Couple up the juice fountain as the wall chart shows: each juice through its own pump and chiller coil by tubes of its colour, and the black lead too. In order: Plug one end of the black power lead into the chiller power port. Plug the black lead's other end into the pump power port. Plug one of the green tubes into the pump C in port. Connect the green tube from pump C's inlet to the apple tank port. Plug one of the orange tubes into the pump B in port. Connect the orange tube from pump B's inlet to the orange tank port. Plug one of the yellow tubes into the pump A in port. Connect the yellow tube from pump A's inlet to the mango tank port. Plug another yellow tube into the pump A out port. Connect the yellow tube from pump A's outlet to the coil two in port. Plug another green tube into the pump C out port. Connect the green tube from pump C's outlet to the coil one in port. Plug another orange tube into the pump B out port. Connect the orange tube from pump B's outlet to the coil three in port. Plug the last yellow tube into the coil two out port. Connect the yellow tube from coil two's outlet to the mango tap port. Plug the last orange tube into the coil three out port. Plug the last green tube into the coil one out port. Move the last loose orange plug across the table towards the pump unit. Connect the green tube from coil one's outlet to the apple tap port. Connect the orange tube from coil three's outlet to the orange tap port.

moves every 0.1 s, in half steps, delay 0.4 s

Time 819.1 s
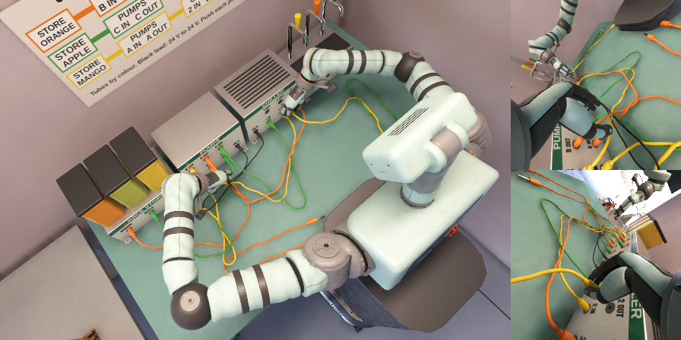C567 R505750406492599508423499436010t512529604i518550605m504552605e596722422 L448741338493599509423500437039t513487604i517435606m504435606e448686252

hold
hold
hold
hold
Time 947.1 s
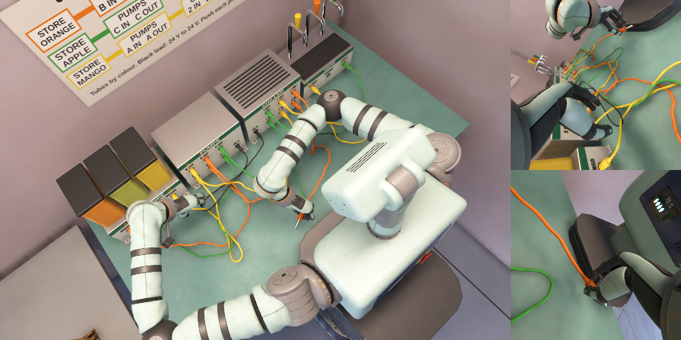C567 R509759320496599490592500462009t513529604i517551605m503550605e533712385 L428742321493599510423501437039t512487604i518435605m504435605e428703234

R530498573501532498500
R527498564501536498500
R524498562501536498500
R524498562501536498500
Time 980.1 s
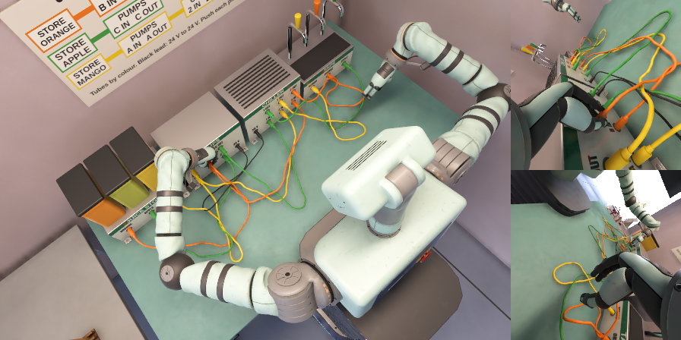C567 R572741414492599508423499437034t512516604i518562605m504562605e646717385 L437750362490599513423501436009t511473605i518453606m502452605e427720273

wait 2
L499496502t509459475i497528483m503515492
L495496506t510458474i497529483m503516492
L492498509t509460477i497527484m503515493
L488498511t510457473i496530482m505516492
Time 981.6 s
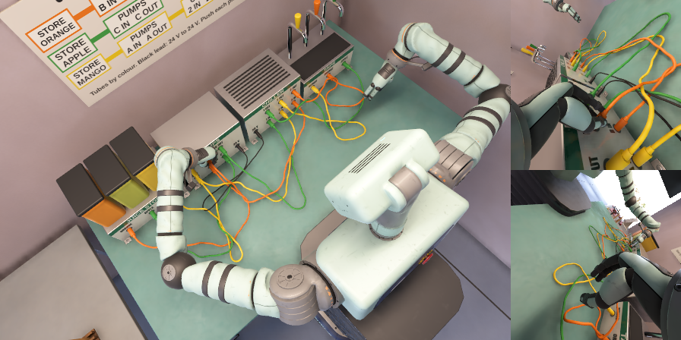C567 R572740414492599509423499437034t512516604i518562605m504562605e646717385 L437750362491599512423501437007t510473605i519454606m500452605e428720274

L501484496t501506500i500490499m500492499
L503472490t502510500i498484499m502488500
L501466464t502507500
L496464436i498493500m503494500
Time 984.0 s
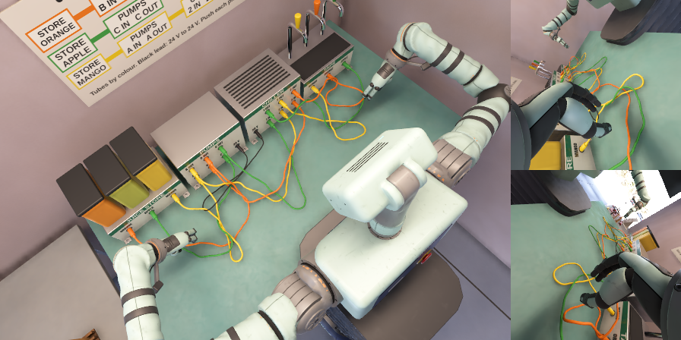C567 R572740414492599509423499437034t512516604i518562605m504562605e646717385 L424740294493599510423501437033t513483604i518438605m503438605e441686214

hold
hold
hold
hold
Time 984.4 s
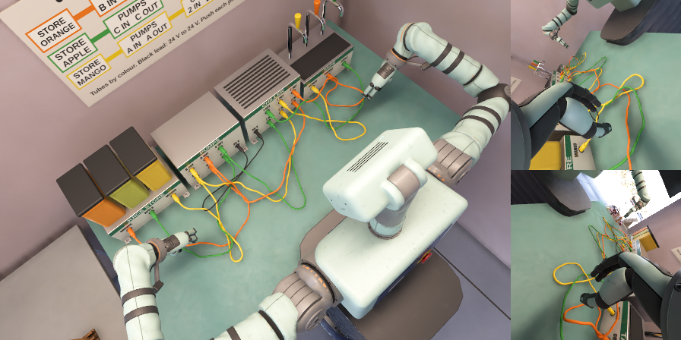C567 R572741414492599509423499437034t512516604i518562605m504562605e646717385 L424740294493599510423501437033t513483604i518438605m503438605e441686214

hold
hold
hold
hold
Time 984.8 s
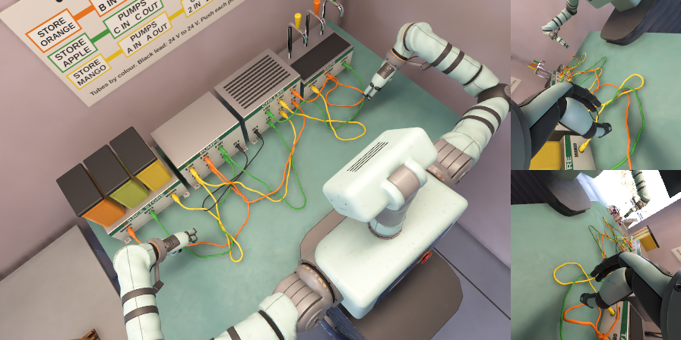C567 R572741414492599509423499437034t512516604i518562605m504562605e646717385 L424740294493599510423501437033t513483604i518438605m503438605e441686214

done
